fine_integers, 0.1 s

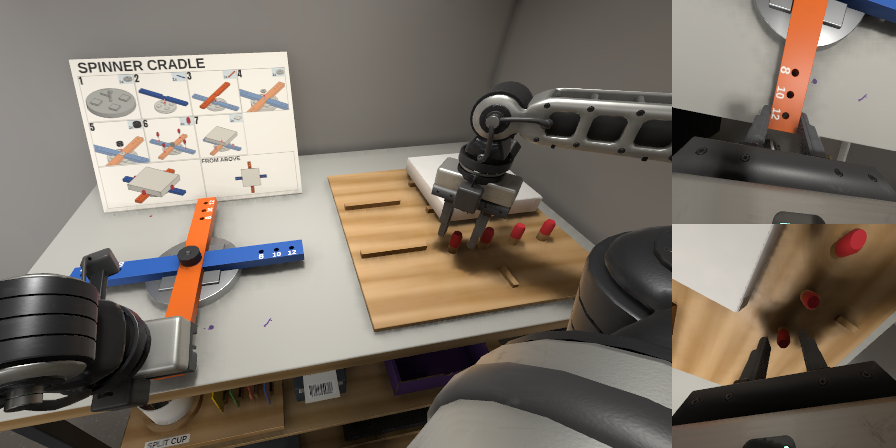R 261 -462 53, 0 0 -100, -97 -25 0, 40. L 369 -10 27, 30 -17 -94, -49 -87 0, 36. Base. Head -40 40. Camera 105 -55 399, 58 -49 -65, -65 -76 0
26127,-46203,5286,-24856,19178,31,4007,36927,-1012,2663,29077,-7694,5177,3581,0,0,0,-7038,7010

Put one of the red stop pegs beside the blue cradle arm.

26125,-46203,4386,-24852,19177,11,4007,36937,-1032,2680,29080,-7666,5191,131,-17,-1,1,-7013,7014
